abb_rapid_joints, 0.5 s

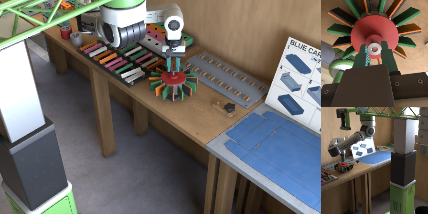R joints -80 68 100 123 -67 -94 -86, 644 80 123, 0 0 -100, 68 -74 0, 26. Torso joints 540. Base. Camera -415 -911 1161, 53 54 -65, 70 -71 -1
MoveAbsJ [-79.8,68.4,99.7,122.7,-66.8,-93.6,-86.5], vmax, fine, tool0;
g_MoveTo 26.2;
Set_torso [539.6];
Set_base [0.0,0.0,0.0];

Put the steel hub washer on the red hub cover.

MoveAbsJ [-80.1,67.7,102.0,121.4,-64.9,-91.8,-85.9], vmax, fine, tool0;
g_MoveTo 0.0;
Set_base [0.1,-0.1,0.0];
